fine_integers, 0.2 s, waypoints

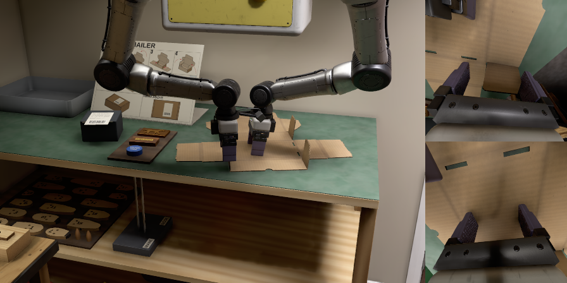R 326 21 857, -5 13 -99, 94 34 0, 79. L 204 78 888, 1 -3 -100, -94 -34 0, 94. Base. Camera -1067 -268 1468, 88 27 -39, 29 -96 -1
32634,2097,85706,-17446,-24769,-1166,7945,20442,7811,88845,25569,-17932,303,9400,0,0,0

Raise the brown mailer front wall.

32635,2077,84843,-17403,-24708,-1236,7954,21476,8235,90045,25584,-17925,294,9400,0,3,-1
